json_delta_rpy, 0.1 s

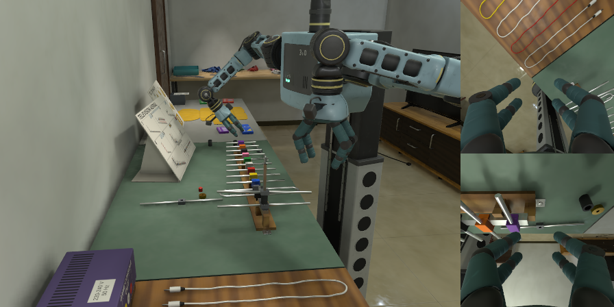R 107 -527 113, -62 19 -76, -28 -96 -2, 49, tips 19 -32 131, 19 32 131, -19 33 131, -19 -33 131. L 294 408 314, -2 1 -100, 56 -83 -1, 50, tips 19 33 131, 19 -33 131, -19 -33 131, -19 33 131. Base. Camera 734 1026 579, -34 -88 -33, -93 36 -1

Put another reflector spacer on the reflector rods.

{"right": {"position": {"x": -7.7, "y": -19.5, "z": -6.9}}}
